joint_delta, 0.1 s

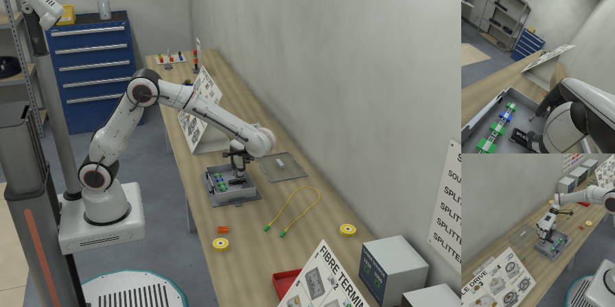R joints 16 27 97 19 98 -153, 560 40 51, -6 25 -97, 2 97 25, 21, tips 22 38 175, 22 99 178, 9 62 105, -14 57 94, -30 56 84. Torso joints 405. Base. Camera 189 -1406 952, 21 85 -48, 97 -25 -4

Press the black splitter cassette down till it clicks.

R502509508510499484517t498484502i500506500m500500500l500500500 T499 B500500500
